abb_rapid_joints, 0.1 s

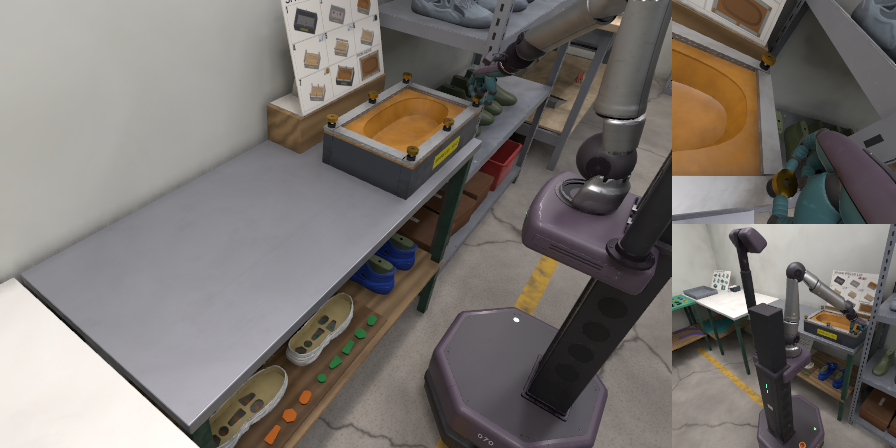R joints 5 11 -33 118 33 18 -34, 440 -237 942, 1 0 -100, 86 -50 1, 14, tips 17 26 107, 17 66 108, 7 45 64, -10 42 57, -22 42 52. Torso joints 601. Base. Camera 57 1066 1509, 42 -64 -64, -81 -59 7
MoveAbsJ [4.8,10.7,-33.4,118.3,32.5,17.9,-33.5], vmax, fine, tool0;
g_MoveTo 14.0;
Set_thumb [16.8,26.4,106.5];
Set_index [17.3,66.0,108.1];
Set_middle [6.5,44.7,64.3];
Set_ring [-9.7,42.3,57.4];
Set_little [-21.8,41.5,52.0];
Set_torso [600.5];
Set_base [0.0,0.0,0.0];

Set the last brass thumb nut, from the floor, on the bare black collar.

MoveAbsJ [3.1,9.7,-35.2,117.6,29.5,19.4,-30.7], vmax, fine, tool0;
g_MoveTo 21.1;
Set_thumb [15.8,20.4,105.5];
Set_index [16.3,71.0,107.1];
Set_middle [6.5,44.8,64.3];
Set_ring [-9.8,41.6,57.3];
Set_little [-21.3,40.6,52.5];
Set_base [-0.1,0.0,0.0];
